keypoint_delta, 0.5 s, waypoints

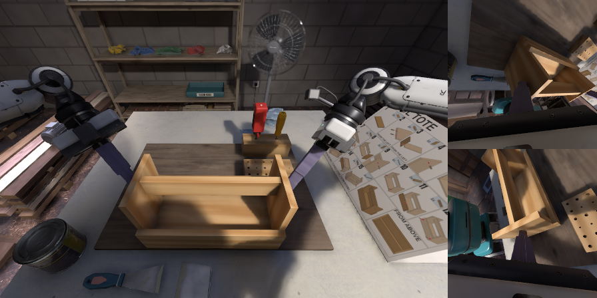R 165 346 249, -51 78 -36, 38 58 72, 0. L -225 346 254, 51 78 -37, 78 -24 58, 0. Base. Head 0 43. Camera 529, 0 68 73, 100 0 0

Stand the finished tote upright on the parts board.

R492502509494496502493497502 L509502509510496504503500499 B500500500 E501500
